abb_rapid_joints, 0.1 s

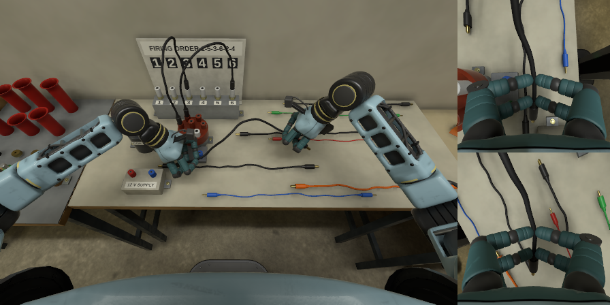R joints 31 41 -29 108 64 -92 63, 485 -177 93, 15 34 -93, 91 -40 0, 1, tips 19 -7 110, 19 10 110, -19 9 110, -19 -8 110. L joints 39 50 -53 113 81 -73 46, 415 101 64, -2 -51 -86, -100 4 0, 1, tips 19 9 109, 19 -8 109, -19 -9 109, -19 10 109. Torso joints 734. Base. Head 0 57. Camera 124 0 571, 54 0 -84, 0 -100 0
T_ROB_R: MoveAbsJ [31.4,40.9,-29.2,107.9,63.7,-92.5,62.5], vmax, fine, tool0;
T_ROB_R: g_MoveTo 0.9;
T_ROB_R: Set_thumb [18.6,-7.4,109.6];
T_ROB_R: Set_index [18.6,9.7,109.6];
T_ROB_R: Set_middle [-18.6,8.8,109.7];
T_ROB_R: Set_ring [-18.6,-8.3,109.9];
T_ROB_L: MoveAbsJ [39.3,50.4,-52.7,112.9,81.3,-73.2,46.0], vmax, fine, tool0;
T_ROB_L: g_MoveTo 0.9;
T_ROB_L: Set_thumb [18.6,8.7,109.0];
T_ROB_L: Set_index [18.6,-8.4,108.8];
T_ROB_L: Set_middle [-18.6,-8.7,108.8];
T_ROB_L: Set_ring [-18.6,9.8,108.6];
Set_torso [734.2];
Set_base [0.0,0.0,0.0];
Set_head [0.1,56.9];

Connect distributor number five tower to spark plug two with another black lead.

T_ROB_R: MoveAbsJ [30.9,33.9,-30.3,109.3,57.1,-86.1,73.4], vmax, fine, tool0;
T_ROB_R: g_MoveTo 0.0;
T_ROB_R: Set_thumb [18.6,3.2,100.8];
T_ROB_R: Set_index [18.6,-5.7,96.7];
T_ROB_R: Set_middle [-18.6,-6.6,96.9];
T_ROB_R: Set_ring [-18.6,6.9,97.0];
T_ROB_L: MoveAbsJ [34.9,56.2,-47.0,108.4,94.1,-68.5,33.5], vmax, fine, tool0;
T_ROB_L: g_MoveTo 0.1;
T_ROB_L: Set_thumb [18.6,4.7,106.0];
T_ROB_L: Set_index [18.6,-1.4,104.8];
T_ROB_L: Set_middle [-18.6,-2.6,104.7];
T_ROB_L: Set_ring [-18.6,3.7,104.6];
Set_base [0.1,-0.2,0.0];
Set_head [0.0,56.9];
